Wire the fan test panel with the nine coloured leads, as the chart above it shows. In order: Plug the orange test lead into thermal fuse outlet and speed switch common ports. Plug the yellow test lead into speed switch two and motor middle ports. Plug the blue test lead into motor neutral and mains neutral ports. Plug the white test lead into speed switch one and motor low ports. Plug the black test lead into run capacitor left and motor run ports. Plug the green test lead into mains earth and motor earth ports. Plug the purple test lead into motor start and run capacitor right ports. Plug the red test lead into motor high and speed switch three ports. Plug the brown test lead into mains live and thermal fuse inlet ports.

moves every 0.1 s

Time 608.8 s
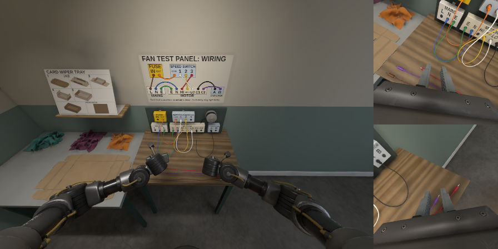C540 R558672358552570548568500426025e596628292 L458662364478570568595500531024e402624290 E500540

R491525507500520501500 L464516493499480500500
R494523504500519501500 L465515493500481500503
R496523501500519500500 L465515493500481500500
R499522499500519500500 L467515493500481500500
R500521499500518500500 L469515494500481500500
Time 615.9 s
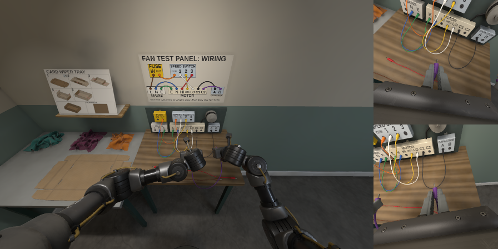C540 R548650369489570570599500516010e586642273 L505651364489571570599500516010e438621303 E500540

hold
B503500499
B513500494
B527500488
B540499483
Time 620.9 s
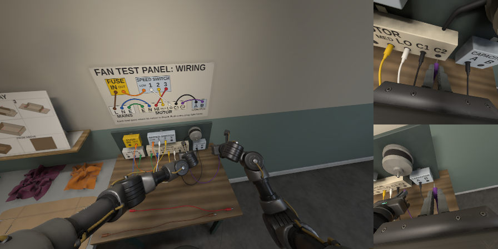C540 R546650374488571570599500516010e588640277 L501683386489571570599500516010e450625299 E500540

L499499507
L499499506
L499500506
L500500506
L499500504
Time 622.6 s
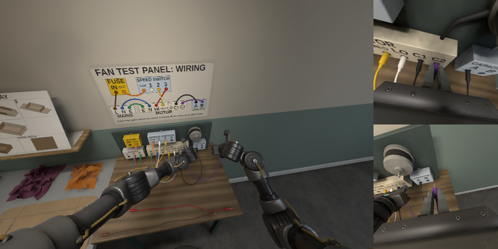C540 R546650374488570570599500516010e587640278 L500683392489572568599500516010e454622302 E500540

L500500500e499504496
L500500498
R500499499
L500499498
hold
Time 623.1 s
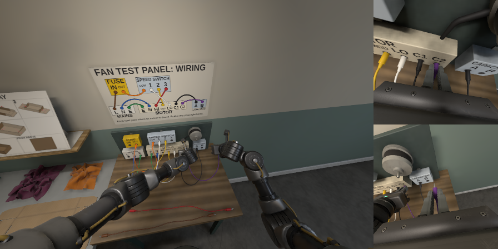C540 R546650374488571570599500516010e587640277 L500683391489571570599500516010e453623300 E500540

hold
L500499499
hold
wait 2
L500500500
hold
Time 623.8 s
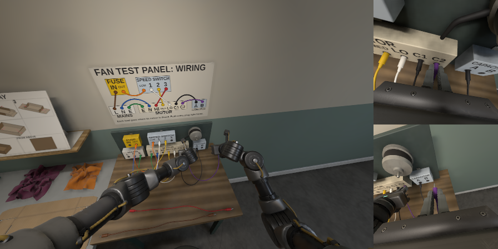C540 R546650374488571569599500516010e587640277 L500683391489571569599500516010e453623300 E500540

hold
hold
L500500500500500500511
hold
hold
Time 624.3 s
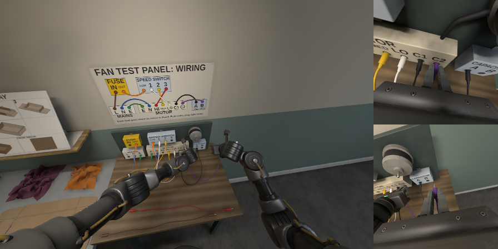C540 R546650374488571570599500516010e587640277 L500683391489571570599500516010e454623300 E500540

hold
L500498498
L501492492
L502483484
L503471476
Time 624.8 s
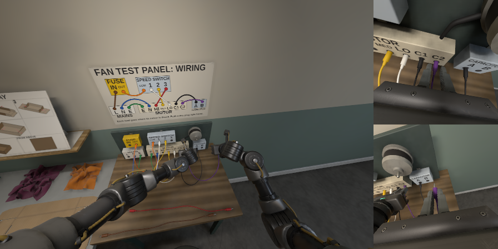C540 R546650374488571570599500516010e587640277 L501679388489571570599500516021e450624299 E500540

R497500499 L504461470
R488501500 L503457468
R478504503 L500456467500499500500
R472516509 L488459468500498500500
R473529515 L474467470500497501500
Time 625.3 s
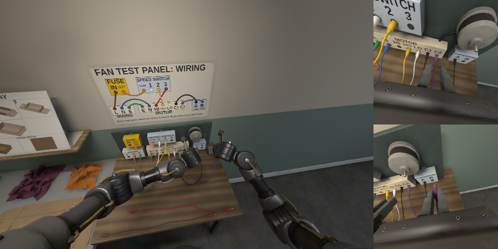C540 R538653376489571569599500516010e590637282 L500657371489571570599499517021e436624301 E500540

R482540520e511485518 L459479475500496501500
R491544522e502490513 L449489480500496500500
R496544521e496494510 L443496484499495500500
R497540519e490497509 L443499486500495501500
R498534515501500500500e488499507 L443500487500495501500e452494486
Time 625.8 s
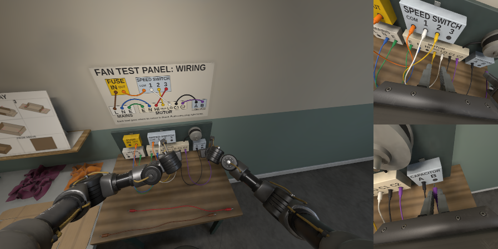C540 R533673385489571569599500516010e590631290 L478651360484571569597499523021e412622297 E500540

R499528512 L443500487500495500500e452493481
R499516508 L443500487500496500500e453494476
R499505503 L444500487500496501500e456493474
R499500501 L442500486500495501500e457493471
L445499486500495500500e461493469
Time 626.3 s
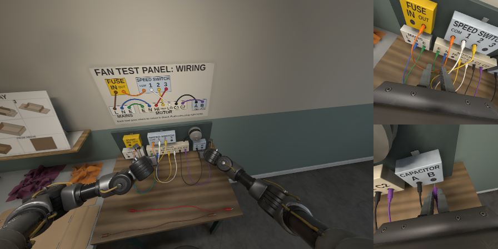C540 R532683390489571570599500516010e586631292 L448651353478571567595500531021e387618284 E500540

L454500489500496500500
L465500492
L482500496
L495500499500499500500
L500500501
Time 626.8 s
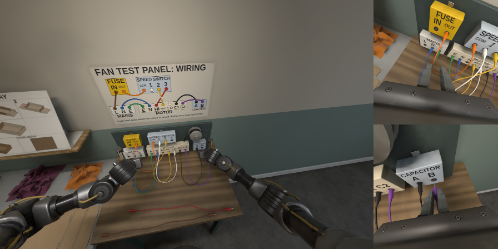C540 R532682390489571570599500516010e586631292 L430651348476571566594500535021e378618273 E500540

hold
hold
R499500502
R499500505
R499500507
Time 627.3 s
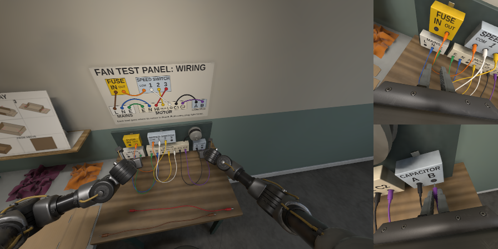C540 R532683391489571570599500516010e585630293 L430651348475571566593500536021e378617273 E500540

R500500507
R500500507
R499499506
hold
hold
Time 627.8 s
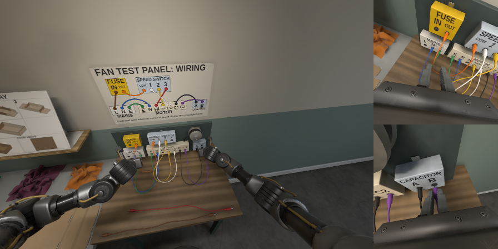C540 R531683394489571570599500516010e583629295 L429651348475571566593500536021e378617274 E500540

R500500503
R499500506
R499500510
R498500512
R498500514
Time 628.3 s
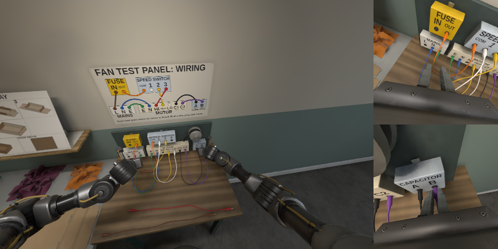C540 R531683396489571569599500516010e582628297 L429651349475571566593500536021e378617274 E500540

hold
hold
R500500506
R500500502
R501500500
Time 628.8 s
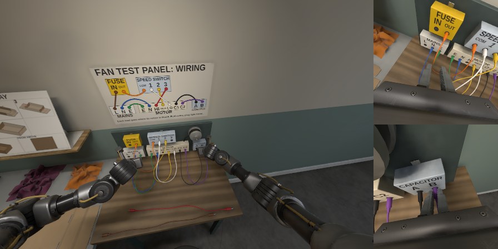C540 R531683397489571569599500516010e582628297 L429651348475571566593500535021e378617274 E500540

R501500498
hold
R500500498
hold
hold
R500500498500500500511
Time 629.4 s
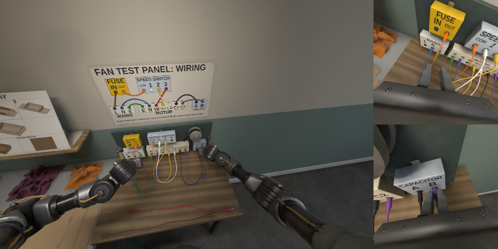C540 R531683396489570570599500516010e582628296 L430651348475571566593500535021e378617273 E500540

hold
hold
hold
R501497497
R501492493
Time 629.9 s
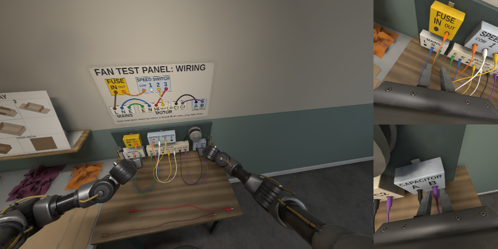C540 R531682395489570570599500516021e583628296 L430651348475571566593500535021e378617273 E500540

R502484487
R503474480
R505466474e520507484
R505462472e516508483
R504461472
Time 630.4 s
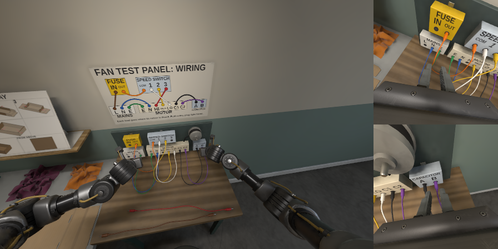C540 R533668384489570570599500516021e592631289 L429651348475571566593500535021e378617273 E500540

R504460472
R503463475
R503472480
R502483488
R501493495
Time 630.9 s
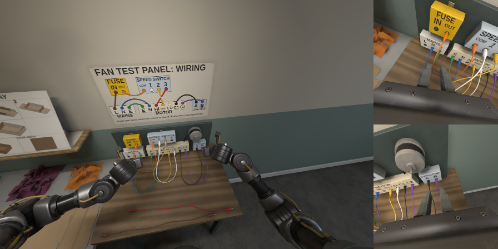C540 R535651373489570570599500516021e591637282 L430651348475571566593500535021e378617273 E500540

hold
hold
hold
B497500500
B487500500
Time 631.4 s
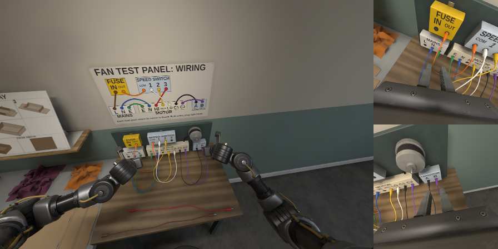C540 R535651372489571570599500516021e590637281 L429651348475571566593500535021e378617273 E500540

B474500500
B462500501
B451500501
B442500501
B439500500
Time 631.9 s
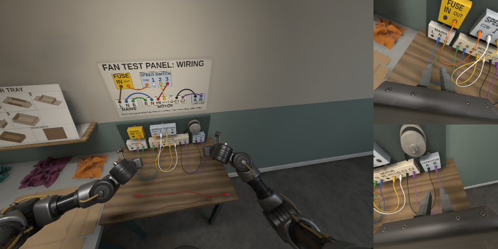C540 R535651372489571570599500516021e590637281 L430651348475571566593500536021e378617273 E500540

B438500500
B440500500
B445500500
B453500500
B465500500
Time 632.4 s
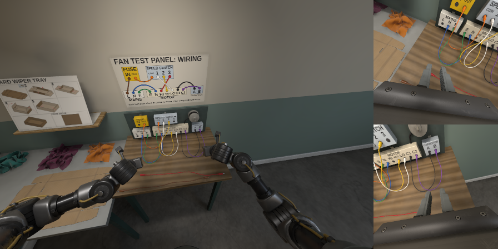C540 R535651373489570570599500516021e590637283 L429651349475571566593500535021e378617274 E500540

B479500500
B492500500
hold
hold
hold
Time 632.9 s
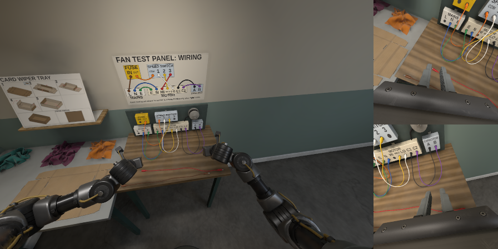C540 R535651372489571570599500516021e590637280 L430652348475571566593500535021e378617272 E500540

hold
hold
hold
hold
hold
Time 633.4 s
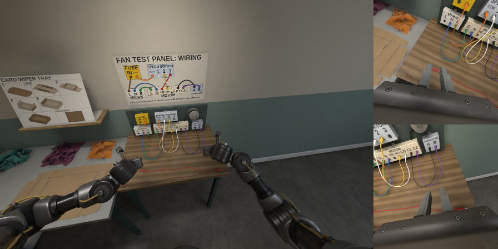C540 R535651372489570570599500516021e590637281 L430651348475571566593500535021e378617273 E500540

hold
R501500499500501500500 L500500499500499500500
R503503498500504500500 L500504501500496500500
R507507497500508500500 L501510505500492500500
R512513497500513500500 L501516510500486500500
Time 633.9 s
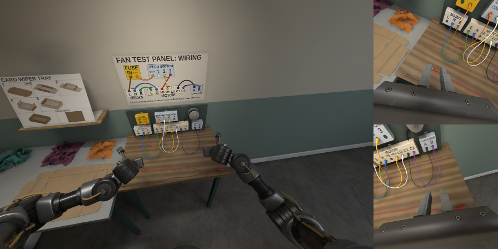C540 R537653372493570571599500510021e594635283 L430654349471571565591500541021e379616277 E500540

R516517496500517500503 L502520512500482500503
R518519494500520500500 L502523512500481500500
R518519493500520500500 L502523511500481500504
R517518493500520500500 L501523510500480500500
R516517493500519500500 L501522510500480500500
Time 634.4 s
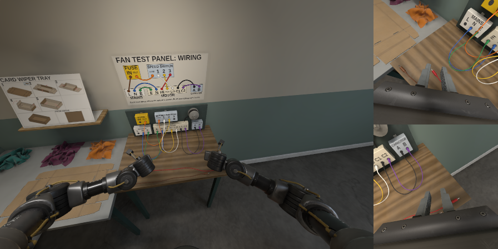C540 R545662369518570569597500475024e603625292 L430665356450570551571500570025e392619288 E500540

R516518493499519500500 L501522509500481500500
R516518494499519500500 L501522508500481500500
R515518494500519500500 L501523507500480500503
R514518494500520500503 L501522505500480500500
R512518495500520500500 L501522503500481500500
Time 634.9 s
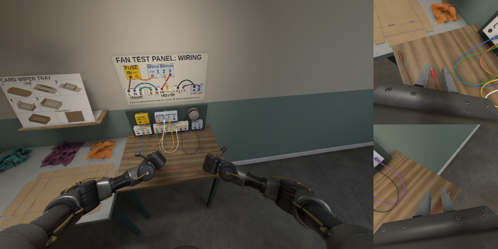C540 R554672366541570558582500442024e598624295 L430678360435570529541500591028e411625293 E500540

R509518495500519500500 L501522501500481500500
R508518496499519500500 L500522500500481499500
R506518496499520500500 L500520499500481499500
R504518497500520500500 L500517499500485500500
R501518498500519500500 L501512499500489500500
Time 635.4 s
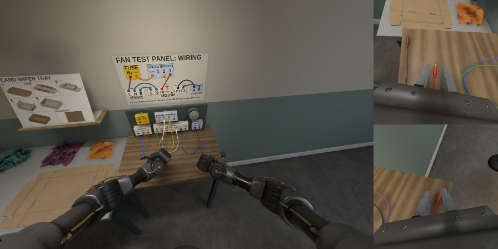C540 R558682364559571539556500417027e586627296 L430689360430571506508500600028e429628295 E500540

R500518499500519500500 L500506500
R500517499500519500500
R500513499500515500500
R499509498500511500500
R500505499
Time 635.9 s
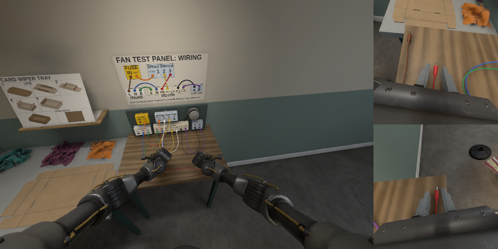C540 R559690363568571520529500404027e571628298 L430691360430571502503500600028e433628296 E500540

hold
R500500500500500500500
hold
hold
hold
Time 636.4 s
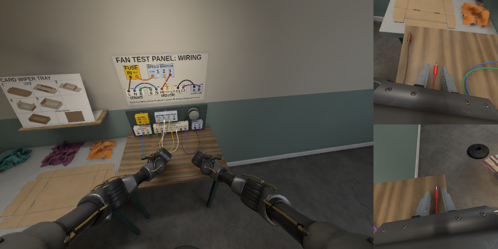C540 R558690363568571519527500404027e570628298 L430691360430571503504500600028e432628296 E500540

hold
R502504501500500500497 L499504501500501501495
R502508503501500500494 L498508502500502501491
R502512503 L498512502500503500500
R501513503500499500500 L498513502501503500500
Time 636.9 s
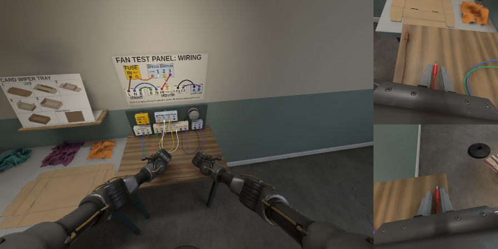C540 R559693364568571520527500404021e568628298 L430693360429570504506500600019e434628296 E500540

R501511501 L499511501
R500507500 L500508500
R500506500 L500506500
R500505500 L500505500
R500503500 Le506501499
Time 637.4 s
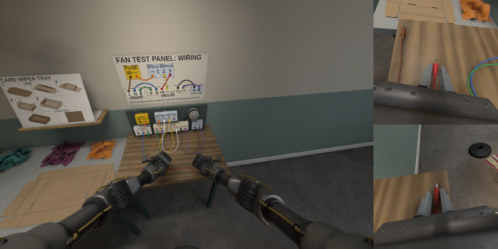C540 R559698365568571520528500404021e565628298 L429698361429570506508499600019e437629295 E500540

hold
hold
R500500500500500500479 L500501500500500500481
hold
hold
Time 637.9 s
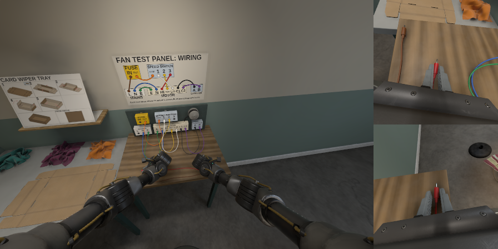C540 R559698365568571520528500404015e565628298 L429698361429570506508500600011e438629295 E500540

L500501501500500499500
hold
hold
R499493499 L501494499
R497486499500499500500 L503486499500501500500
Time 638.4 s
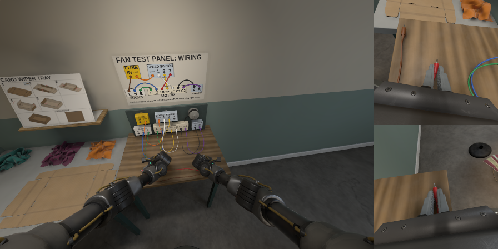C540 R559697365568571520528500404011e566628297 L430697361430571506508500600010e437629295 E500540

R495479502500492500500 L504479499500506500500
R494475506500485500500 L506475499500510500500
R494475508500482500500 L506475498500513500500
R493477509500481500500 L506477499499514500500
R494478510500480500500 L506478500499515500500
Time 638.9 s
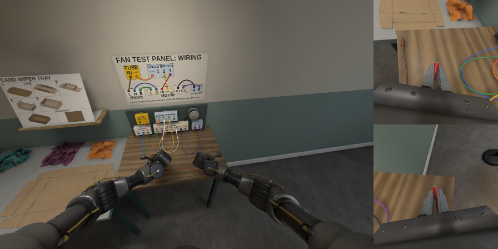C540 R555685368561571536551500414011e579627298 L433685360432571519526500596010e422628295 E500540

R494477511500481500500 L507477500500515500500
R494476510500481500500 L509476499500516500500
R495475509500480500500 L510475499500517500500
R495474509500480500500 L511474499500518500500
R494474510500481500500 L513475499500519500500
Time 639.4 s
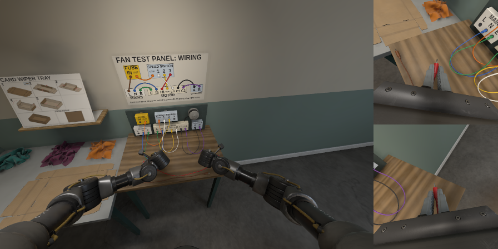C540 R552672373544571556579500438011e592624298 L438672360441571539555500584010e409623295 E500540

R492475509500481500500 L515476501500520500500
R491477508500481500500 L517477502500519500500
R487478506501482500500 L521478504500519500500
R484480504500483500500 L526480506500520500500
R479483502500484500500 L531484509500520500500
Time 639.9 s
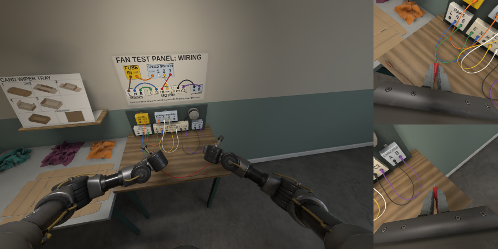C540 R546659376523571567595500469011e597625295 L448660362459571557581500559010e403620294 E500540

R475485500500484501500 L536486511500519500500
R471487499500485500500e488509494 L540489513500519500500
R468489497500486500500e484510495 L544490515500520500500
R466489496501486500500 L545491515500520500500
R468489496501486500500 L544491515501519500500
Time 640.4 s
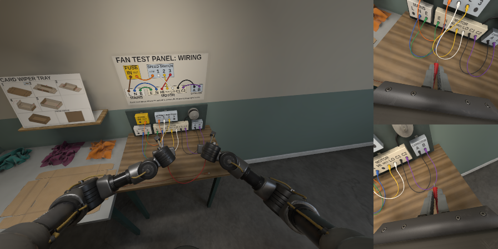C540 R530652375503571571600500496011e591629293 L470654369481571568597501526010e413625294 E500540

R474491497500489500500 L536493512501516499500
R480495498500492501500 L526495509500512499500
R490497499500496500500 L513498504500506500500
R496499499500498500500
R500500500
